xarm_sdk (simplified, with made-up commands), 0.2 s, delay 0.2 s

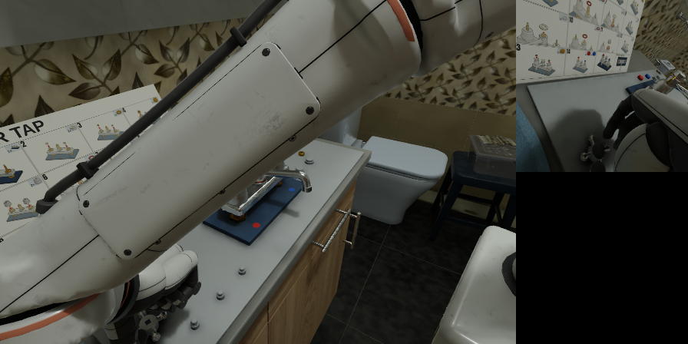R 506 437 23, 1 0 -100, 65 -76 0, 24, tips 24 35 155, 24 98 156, 8 62 105, -14 57 94, -30 56 85. Base. Camera 192 515 453, 60 -61 -52, -72 -69 -2
arm.set_servo_cartesian([505.5, 437.0, 22.9, 179.8, -0.6, 40.5])
arm.set_gripper_position(148)
arm.move_thumb(23.5, 35.3, 154.9)
arm.move_index(23.6, 98.4, 156.4)
arm.move_middle(8.3, 62.1, 105.3)
arm.move_ring(-14.1, 57.2, 93.9)
arm.move_little(-30.0, 55.8, 84.6)
base.move(0.0, 0.0, 0.0)

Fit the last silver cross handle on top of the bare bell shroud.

arm.set_servo_cartesian([507.5, 437.2, 8.9, 179.8, -0.5, 40.5])
arm.set_gripper_position(88)
arm.move_thumb(24.3, 40.1, 154.9)
arm.move_index(24.5, 88.8, 157.0)
arm.move_middle(8.3, 62.2, 105.5)
arm.move_ring(-14.1, 56.8, 93.3)
arm.move_little(-30.5, 56.1, 83.9)
base.move(0.0, -0.1, 0.0)
